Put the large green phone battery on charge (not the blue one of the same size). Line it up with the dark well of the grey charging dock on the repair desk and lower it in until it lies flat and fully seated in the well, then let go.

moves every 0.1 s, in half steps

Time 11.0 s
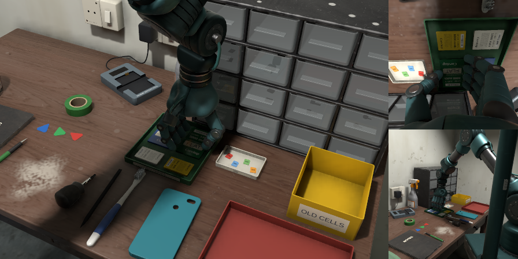C540 R503641411498600501410498543043t500468644i535529647m512529647r488529646l465529647

R500508500
R500506500
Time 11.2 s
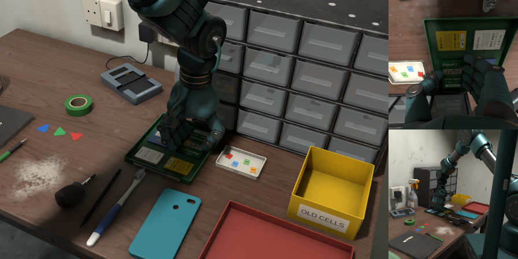C540 R503642411498600501410498543043t500468644i535529647m512529647r488529646l465529647

R500506500
R500508500
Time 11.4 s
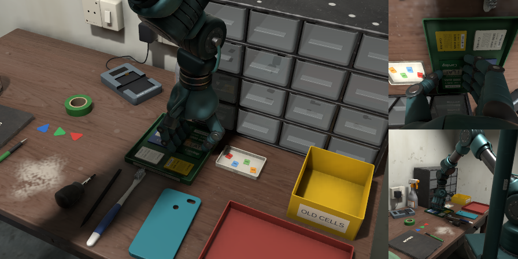C540 R503643411498600501410498543043t500468644i535529647m512529647r488529646l465529647

R500508500
R500498500
